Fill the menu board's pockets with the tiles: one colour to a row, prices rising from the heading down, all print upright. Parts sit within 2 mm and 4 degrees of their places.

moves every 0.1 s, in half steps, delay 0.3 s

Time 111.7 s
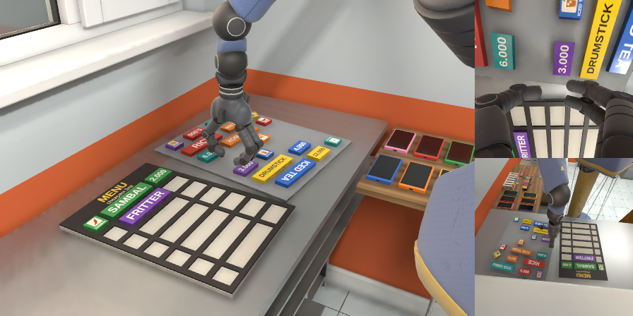C529 R499650519499600500584500446038t500468659i515530660m485530660e568477514

R510504505
hold
hold
hold
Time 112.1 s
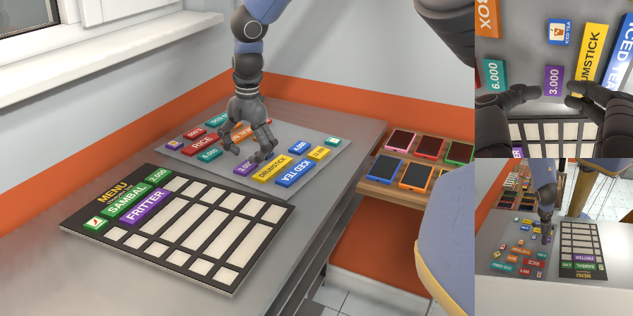C529 R507653525500600500584500445038t500469659i515530660m485530660e570476514

hold
hold
R497498499
hold
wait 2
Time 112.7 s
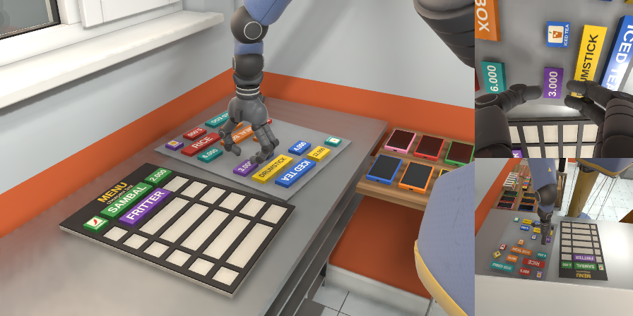C529 R507653525500600500584500445038t500469659i515530660m485530660e570476514

R501508497
R501518497
R500524500
R500524500
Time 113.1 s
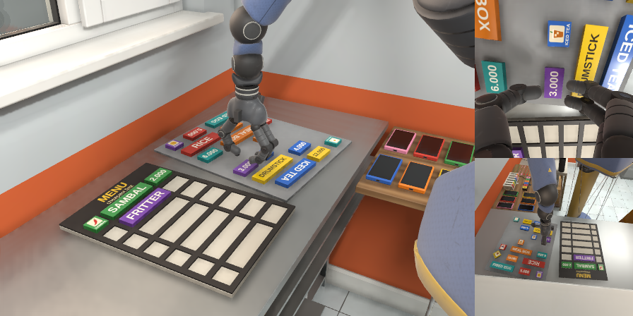C529 R507653525500600500584500445038t500469659i515530660m485530660e570476514

R502520499
R501514497
R501506497
hold
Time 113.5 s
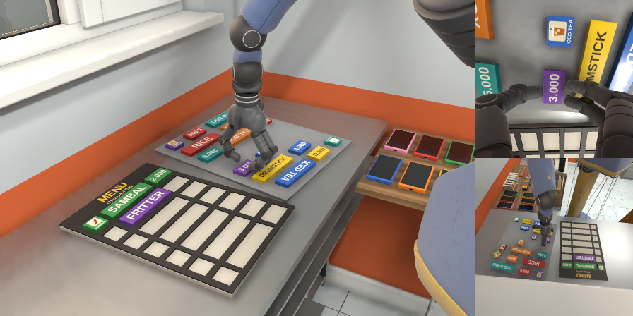C529 R507659526501600500584499445038t500469659i515530660m485530660e567479515

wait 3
Rt500507500i500495500m500495500
hold
Ri500495500m500495500
Rt500500498i500499499m500499499
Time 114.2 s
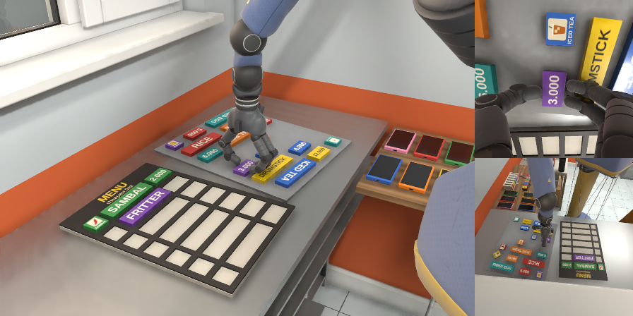C529 R507661526501600500584500445038t500469659i515530660m485530660e566481515

Rt500502497i500498498m500498498
Rt500504497i500496498m500496498
R499494498t500505497
R501484497t500506498m500495499
